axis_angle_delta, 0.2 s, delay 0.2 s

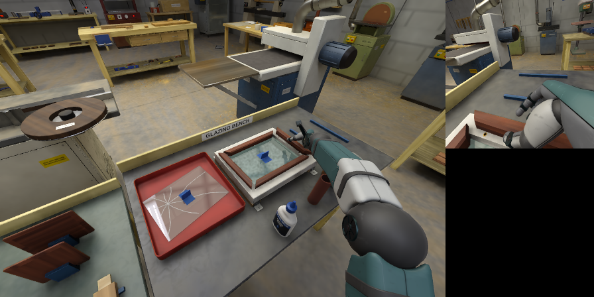R 600 620 93, -4 73 -68, 100 1 -5, 20, tips 15 22 124, 15 71 125, 6 43 74. Base. Head 59 43. Camera -17 244 622, 38 62 -68, 85 -52 0

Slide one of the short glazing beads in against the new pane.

position: 0.0 -0.1 -1.2; gripper: 2.0; thumb: 0.0 -0.1 0.0; index: 0.0 0.0 0.0; middle: 0.0 0.0 0.1
base: 0.0 0.0 0.0
